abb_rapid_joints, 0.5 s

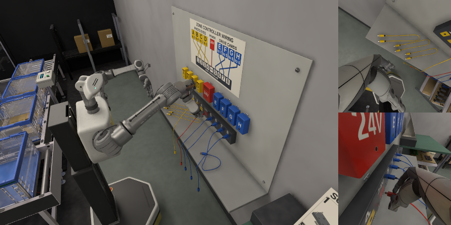R joints 114 15 -119 60 -81 83 -14, 717 -3 931, 46 4 -89, -9 -99 -9, 1, tips 17 37 123, 19 60 124, 7 49 68, -11 47 60. L joints 10 86 -5 92 -61 89 -109, 463 408 990, -24 -89 -38, -37 -28 89, 104, tips 9 10 133, 25 -112 135, 6 -113 135, -11 -113 131. Torso joints 633. Base. Camera 160 -1030 1856, 24 76 -60, 93 -37 -10
T_ROB_R: MoveAbsJ [113.7,14.6,-118.7,60.0,-80.6,83.3,-14.5], vmax, fine, tool0;
T_ROB_R: g_MoveTo 1.0;
T_ROB_R: Set_thumb [17.4,37.2,122.6];
T_ROB_R: Set_index [19.0,59.7,124.3];
T_ROB_R: Set_middle [6.9,49.1,67.6];
T_ROB_R: Set_ring [-10.8,46.7,60.3];
T_ROB_L: MoveAbsJ [10.2,86.3,-5.0,92.3,-60.7,88.8,-108.7], vmax, fine, tool0;
T_ROB_L: g_MoveTo 103.7;
T_ROB_L: Set_thumb [8.8,10.0,133.1];
T_ROB_L: Set_index [24.9,-112.4,134.9];
T_ROB_L: Set_middle [6.5,-112.6,135.3];
T_ROB_L: Set_ring [-11.4,-113.2,131.3];
Set_torso [632.8];
Set_base [0.0,0.0,0.0];

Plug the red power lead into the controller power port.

T_ROB_R: MoveAbsJ [113.0,14.2,-118.6,57.4,-80.6,83.5,-17.2], vmax, fine, tool0;
T_ROB_R: g_MoveTo 0.2;
T_ROB_R: Set_thumb [16.5,47.7,118.5];
T_ROB_R: Set_index [20.9,49.0,118.5];
T_ROB_R: Set_middle [6.9,49.2,67.8];
T_ROB_R: Set_ring [-10.8,46.7,60.4];
T_ROB_L: Set_index [24.9,-112.5,134.8];
Set_base [0.1,0.0,0.0];
